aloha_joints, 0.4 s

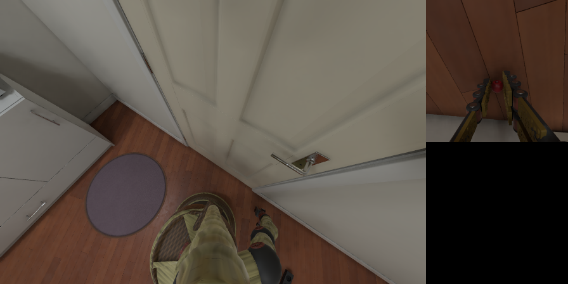R joints -45 101 50 13 45 12 -97, 344 371 33, -2 19 -98, -99 -15 -1, 21. Torso joints 18. Base. Head 123 69. Camera -55 243 1483, -20 30 -93, 84 55 -1
[-0.783, 1.754, 0.877, 0.225, 0.778, 0.217, -1.692, 0.16, 0.018, 0.000, 0.000, 0.000, 2.150, 1.199]

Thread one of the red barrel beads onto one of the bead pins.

[-0.748, 1.449, 1.194, 0.231, 0.821, 0.215, -1.773, 0.11, 0.018, 0.000, 0.000, 0.000, 2.150, 1.199]
